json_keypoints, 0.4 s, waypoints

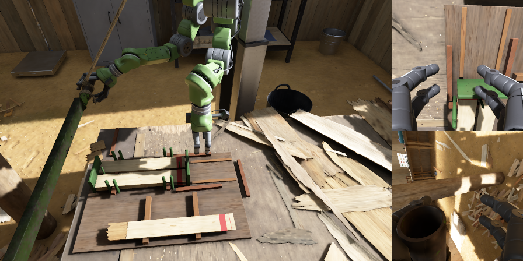R 611 -14 818, 87 4 -50, -50 -2 -87, 72, tips 18 -46 147, 18 42 146, -18 42 146, -18 -45 146. L 226 446 821, 1 2 -100, 22 97 2, 56, tips 18 36 147, 18 -36 146, -18 -36 146, -18 36 146. Base. Camera 413 994 1438, -21 -69 -69, -95 30 0
{"right": {"points": [506.9, -18.5, 877.5, 633.9, -13.2, 857.9, 588.0, -15.0, 777.7], "thumb": [18.4, -46.1, 146.6], "index": [18.4, 42.4, 146.4], "middle": [-18.4, 42.3, 146.4], "ring": [-18.4, -44.7, 145.9]}, "left": {"points": [224.7, 443.3, 941.1, 234.5, 482.7, 822.0, 217.6, 408.9, 820.3], "thumb": [18.4, 36.0, 146.6], "index": [18.4, -35.7, 146.3], "middle": [-18.4, -35.8, 146.3], "ring": [-18.4, 36.1, 146.4]}, "base": [0.0, 0.0, 0.000]}

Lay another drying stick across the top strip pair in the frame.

{"right": {"points": [506.8, -18.8, 872.0, 633.5, -13.7, 852.1, 588.0, -15.6, 772.6], "thumb": [18.4, -44.9, 146.8], "index": [18.4, 42.8, 146.5], "middle": [-18.4, 42.8, 146.4], "ring": [-18.4, -43.0, 146.1]}, "left": {"points": [205.2, 432.9, 928.3, 213.6, 469.8, 808.3, 196.6, 396.1, 808.3], "thumb": [18.4, 35.6, 146.6], "index": [18.4, -35.5, 146.3], "middle": [-18.4, -35.9, 146.4], "ring": [-18.4, 36.0, 146.5]}, "base": [-0.2, -0.1, 0.000]}
